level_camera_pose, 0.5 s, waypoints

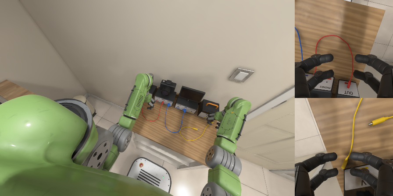R 486 691 289, 0 100 0, -80 0 60, 24, tips 18 -20 130, 18 20 130, -18 20 131, -18 -20 131. L -19 617 402, 0 100 0, -97 0 25, 40, tips 19 28 131, 18 -28 131, -18 -28 131, -18 28 131. Base. Camera 747, 0 79 61, 100 0 0
R622673322500600500420500560024t500500500i500500500m500500500r500500500 L495654351500600500403500525040t500500500i500500500m500500500r500500500 B500500500

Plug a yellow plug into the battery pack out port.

R622685325500600500420500560027t500498500i500502500m500502500r500498500
